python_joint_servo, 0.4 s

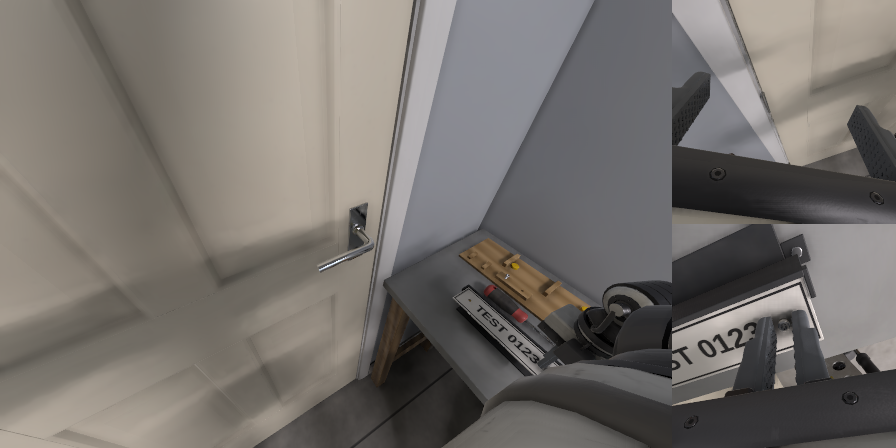R joints -56 20 53 130 -129 95 74, 93 -458 876, -1 0 -100, -100 8 1, 15. L joints 97 134 -44 121 -51 79 -29, 222 445 1326, 83 -15 -54, -34 -90 -28, 110. Torso joints 484. Base. Head -26 41. Camera 116 -37 1365, 68 -33 -66, -44 -90 0
right.servo_j([-0.975, 0.356, 0.931, 2.266, -2.245, 1.653, 1.284])
right.gripper.move(0.015)
left.servo_j([1.688, 2.337, -0.765, 2.110, -0.889, 1.371, -0.509])
left.gripper.move(0.110)
torso.move(0.484)
base.move(0.000, 0.000, 0.000)
head.move(-0.451, 0.720)

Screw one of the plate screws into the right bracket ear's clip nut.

right.servo_j([-0.983, 0.359, 0.930, 2.270, -2.243, 1.646, 0.390])
left.servo_j([1.685, 2.335, -0.761, 2.108, -0.888, 1.372, -0.507])
torso.move(0.483)
head.move(-0.449, 0.719)
